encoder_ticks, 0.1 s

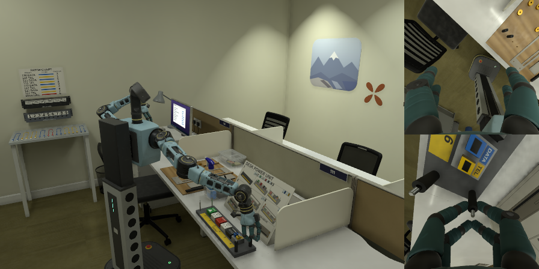R joints 118 116 -121 42 85 -62 -79, 77 -838 820, 6 -25 -97, 99 17 2, 9, tips 19 -11 130, 19 14 131, -19 6 128, -19 -6 128. L joints 152 83 -115 126 -61 115 -22, 309 321 1127, 0 1 -100, 34 -94 -1, 112, tips 19 66 131, 19 -66 131, -19 -66 131, -19 66 131. Torso joints 672. Base. Camera -924 -1514 1672, 68 68 -28, 70 -71 -2
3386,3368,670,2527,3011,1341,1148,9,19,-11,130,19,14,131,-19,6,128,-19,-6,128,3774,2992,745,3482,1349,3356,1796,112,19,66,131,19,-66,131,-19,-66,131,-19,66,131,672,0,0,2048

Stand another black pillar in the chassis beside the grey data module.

3393,3366,660,2520,3014,1344,1145,0,19,2,125,19,-8,120,-19,-6,122,-19,6,122,3774,2992,745,3482,1349,3356,1796,112,19,66,131,19,-66,131,-19,-66,131,-19,66,131,672,0,0,2048
